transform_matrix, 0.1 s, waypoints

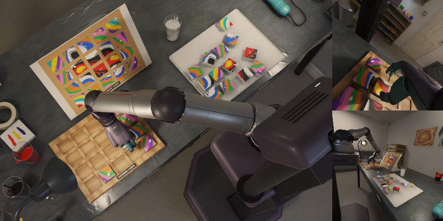R 343 411 59, 0 0 -100, -99 -15 0, 55, tips 15 15 124, 23 85 125, 6 85 125, -10 43 56, -22 42 51. Base. Camera -64 463 1448, 29 -17 -94, -51 -86 0
matrix: 0.146 -0.989 0.005 0.343 -0.989 -0.146 -0.001 0.411 0.001 -0.005 -1.000 0.059; gripper: 0.055; thumb: 0.015 0.015 0.124; index: 0.023 0.085 0.125; middle: 0.006 0.085 0.125; ring: -0.010 0.043 0.056; little: -0.022 0.042 0.051
base: 0.000 0.000 0.000

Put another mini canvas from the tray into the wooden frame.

matrix: 0.156 -0.988 0.000 0.342 -0.988 -0.156 -0.008 0.396 0.008 0.002 -1.000 0.069; gripper: 0.056; thumb: 0.013 0.015 0.124; index: 0.022 0.085 0.125; ring: -0.011 0.043 0.056; little: -0.021 0.041 0.051
